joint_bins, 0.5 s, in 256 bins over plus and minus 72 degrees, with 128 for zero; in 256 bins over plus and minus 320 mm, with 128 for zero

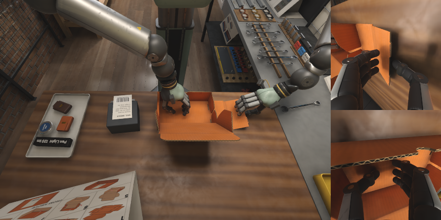R joints 93 27 -120 113 -44 -17 79, 474 -31 27, 19 29 -94, -2 96 29, 28, tips 0 -23 144, 23 23 147, 0 23 147, -23 23 147. L joints 83 65 -112 99 -38 21 30, 495 251 31, 7 -61 -79, 13 79 -60, 30, tips 0 24 145, 23 -23 146, 0 -23 146, -23 -23 146. Torso joints 787. Base. Camera 823 -118 612, -52 4 -86, 6 100 2

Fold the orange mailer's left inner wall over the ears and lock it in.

128 128 128 128 128 128 128 85 128 128 128 128 128 128 128 128 128 128 128 128 125 128 130 125 133 139 128 61 128 128 128 128 128 128 128 128 128 128 128 128 128 128 128 128
